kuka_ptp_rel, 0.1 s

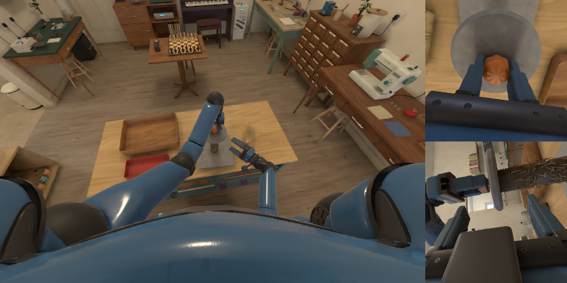R joints 18 -11 90 95 -66 -12, 491 -132 255, 67 75 0, 0 0 -100, 94. L joints -26 36 73 0 -109 26, 578 -31 288, 0 0 -100, 1 100 0, 38. Torso joints 832. Base. Camera 99 -3 961, 51 -2 -86, -3 -100 0

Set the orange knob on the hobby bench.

L: PTP_REL {A1 -0.01, A2 0.02, A3 -0.02, A4 0.00, A5 -0.01, A6 11.26}
L: GRIP(29.0)
